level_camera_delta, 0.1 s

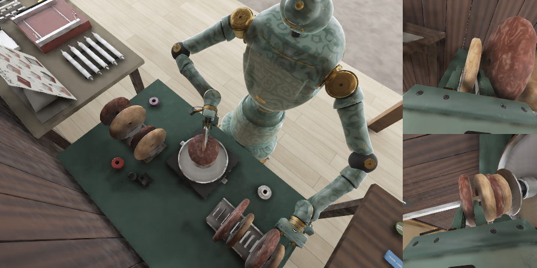R 39 837 365, -15 13 -98, 2 99 13, 18. L 320 939 -61, -68 12 -73, -73 -2 68, 36. Base. Camera 1018, 3 90 43, 100 -3 0

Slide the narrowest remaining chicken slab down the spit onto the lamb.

R499502500501500500482 L499500499500500500500 B500500500
